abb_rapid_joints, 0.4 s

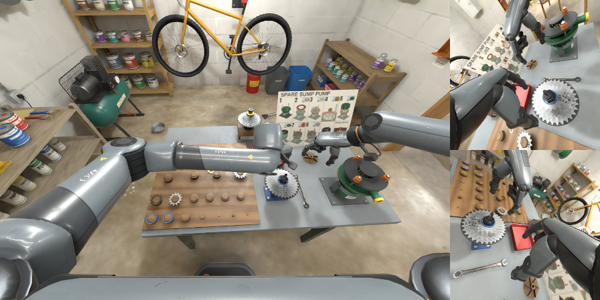R joints 58 100 -78 112 123 -36 -46, 504 -357 208, 0 -1 -100, 61 80 -1, 50, tips 16 1 124, 28 91 125, 6 44 75, -13 40 66. L joints 66 18 -77 100 41 -65 53, 473 -197 201, -5 2 -100, -69 72 5, 44, tips 17 -5 124, 27 -88 125, 6 -44 75, -13 -41 66. Torso joints 796. Base. Head 0 50. Camera 127 -1 706, 64 0 -77, 0 -100 0
T_ROB_R: MoveAbsJ [58.4,100.1,-77.5,112.2,123.3,-36.0,-46.3], vmax, fine, tool0;
T_ROB_R: g_MoveTo 49.9;
T_ROB_R: Set_thumb [16.4,1.2,123.9];
T_ROB_R: Set_index [27.6,91.2,125.1];
T_ROB_R: Set_middle [5.6,44.0,74.7];
T_ROB_R: Set_ring [-13.1,40.3,66.4];
T_ROB_L: MoveAbsJ [65.8,18.5,-77.1,99.9,40.8,-64.6,53.0], vmax, fine, tool0;
T_ROB_L: g_MoveTo 44.5;
T_ROB_L: Set_thumb [17.2,-5.0,123.7];
T_ROB_L: Set_index [27.3,-88.3,125.1];
T_ROB_L: Set_middle [5.6,-43.7,74.9];
T_ROB_L: Set_ring [-13.1,-40.6,66.3];
Set_torso [795.8];
Set_base [0.0,0.0,0.0];
Set_head [-0.1,50.4];

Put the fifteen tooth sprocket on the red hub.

T_ROB_R: MoveAbsJ [58.4,100.1,-77.5,112.2,123.2,-36.1,-46.2], vmax, fine, tool0;
T_ROB_R: g_MoveTo 49.7;
T_ROB_R: Set_thumb [16.6,1.9,123.9];
T_ROB_R: Set_index [27.5,91.4,125.1];
T_ROB_R: Set_middle [5.6,44.0,74.8];
T_ROB_R: Set_ring [-13.2,40.3,66.5];
T_ROB_L: MoveAbsJ [61.3,25.7,-77.8,100.0,39.6,-57.8,47.2], vmax, fine, tool0;
T_ROB_L: g_MoveTo 27.4;
T_ROB_L: Set_thumb [17.2,-12.4,123.8];
T_ROB_L: Set_index [26.9,-81.4,125.3];
T_ROB_L: Set_middle [5.6,-44.7,74.9];
T_ROB_L: Set_ring [-13.2,-40.6,67.3];
Set_head [-0.2,50.4];
